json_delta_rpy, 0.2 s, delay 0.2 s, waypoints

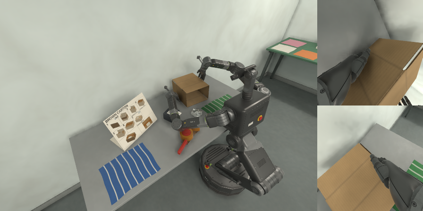R 593 -5 1028, 26 61 -75, 29 -79 -54, 28, tips 55 104 75, 26 139 102, 5 153 101, -18 145 98, -40 122 87. L 608 143 910, 9 -100 -2, -37 -6 93, 28, tips 56 -104 74, 26 -141 101, 4 -153 103, -17 -145 98, -40 -123 85. Base. Camera -389 915 1876, 67 -33 -67, -50 -86 -8

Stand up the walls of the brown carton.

{"right": {"position": {"x": -4.7, "y": -17.8, "z": 5.5}, "rotation": {"roll": 3.4, "pitch": -0.3, "yaw": 0.0}, "grip": 0.28, "thumb": {"thumb_x": 0.1, "thumb_y": 0.0, "thumb_z": 0.0}, "index": {"index_x": 0.8, "index_y": 3.7, "index_z": -4.6}, "middle": {"middle_x": 0.1, "middle_y": 0.0, "middle_z": -0.2}, "ring": {"ring_x": 1.0, "ring_y": 0.0, "ring_z": -1.0}, "little": {"little_x": 0.3, "little_y": 0.2, "little_z": -1.1}}, "left": {"position": {"x": 0.6, "y": -0.4, "z": -2.5}, "rotation": {"roll": -0.3, "pitch": 0.3, "yaw": -0.3}, "grip": 0.30, "thumb": {"thumb_x": 0.0, "thumb_y": 0.0, "thumb_z": -0.1}, "index": {"index_x": 0.9, "index_y": -2.4, "index_z": -3.3}, "middle": {"middle_x": -1.0, "middle_y": -4.0, "middle_z": -6.0}, "ring": {"ring_x": -0.6, "ring_y": 0.0, "ring_z": -1.0}}, "base": {"forward": 0.1, "left": 0.0, "turn_left": 0.0}}
